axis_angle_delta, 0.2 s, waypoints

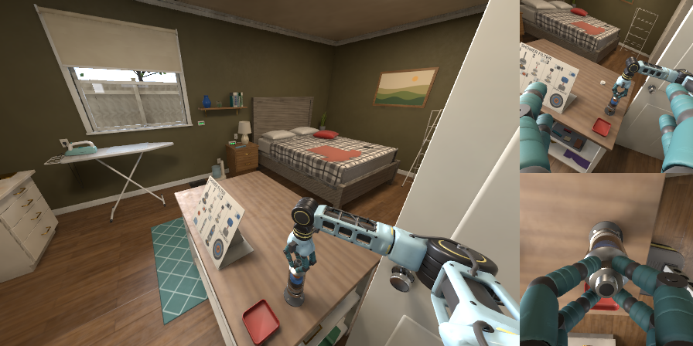R 453 -338 983, 0 0 -100, -98 -22 0, 9, tips 19 -12 130, 19 13 131, -19 13 130, -19 -13 131. L 379 182 1381, 41 -87 -27, -83 -48 28, 112, tips 19 66 131, 19 -66 131, -19 -66 131, -19 66 131. Base. Camera 137 -40 1518, 82 -39 -42, -43 -90 0

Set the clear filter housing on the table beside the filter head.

right position: 0.0 0.0 3.7; gripper: 0.0; thumb: -0.1 0.3 -0.1; index: 0.1 -0.7 -0.3; middle: 0.1 -0.7 -0.2; ring: 0.1 0.8 -0.3
left position: 0.0 0.0 0.0; rotation: -0.51 -0.85 0.13 0.1
